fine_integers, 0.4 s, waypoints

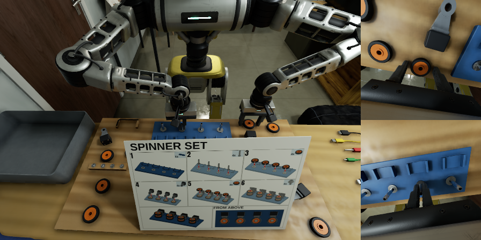R 303 -61 48, -1 0 -100, 8 -100 0, 8. L 263 225 24, 0 0 -100, 0 -100 0, 64. Base. Camera 701 -24 593, -62 -6 -78, -5 100 -4
30320,-6147,4825,31355,1197,-112,813,26290,22539,2423,-31376,73,-5,6353,0,0,0

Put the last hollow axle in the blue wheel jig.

30315,-6155,4823,31385,1188,-104,9,26336,22562,2441,-31379,75,-24,6353,5,5,1
